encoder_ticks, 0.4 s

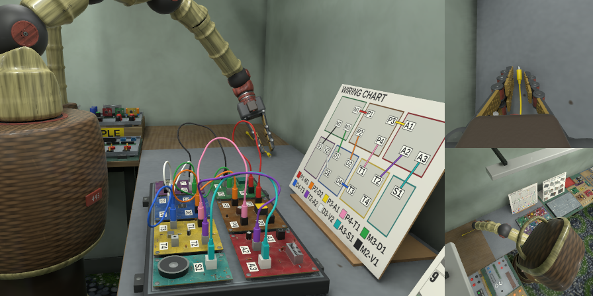R joints -59 52 30 52 -41 59 156, 535 539 833, 45 -35 -82, -87 -38 -32, 22. Torso joints 260. Base. Camera 711 -701 1160, -25 93 -26, 96 26 1
1376,2639,2384,2638,1577,2714,3828,22,260,0,0,2048

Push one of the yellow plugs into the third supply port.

1382,2642,2388,2637,1572,2706,3830,22,260,0,0,2048
